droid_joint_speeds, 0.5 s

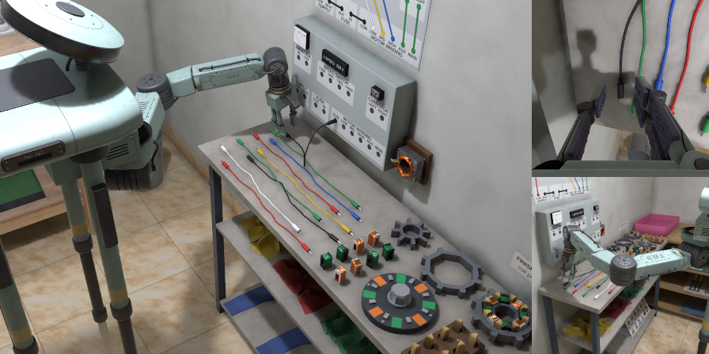R joints -61 89 79 88 -82 -90 -120, 815 172 53, 21 2 -98, -98 -6 -21, 40. Torso joints 609. Base. Camera -186 -1264 1223, 42 66 -62, 85 -53 1

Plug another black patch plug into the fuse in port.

[0.02, -0.09, 0.06, -0.03, 0.09, 0.06, 0.00, 0.84, 0.000, 0.000, 0.000, 0.000]
